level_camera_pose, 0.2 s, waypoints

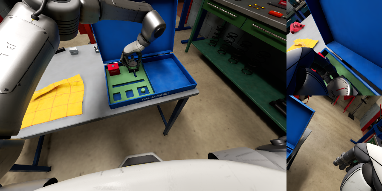R 424 52 401, 0 100 0, -14 0 99, 104, tips 9 -10 133, 25 112 135, 7 113 135, -11 113 131. L -63 396 511, -1 100 2, 100 0 2, 48, tips 13 -17 134, 26 -82 136, 7 -81 135, -11 -46 60. Base. Head -8 54. Camera 1270, 0 81 59, 100 0 0
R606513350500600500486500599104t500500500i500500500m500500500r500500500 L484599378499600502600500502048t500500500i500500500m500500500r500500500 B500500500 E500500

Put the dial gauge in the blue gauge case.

L484600378499600502600501502034t502470494i498517497m500515496 E499499
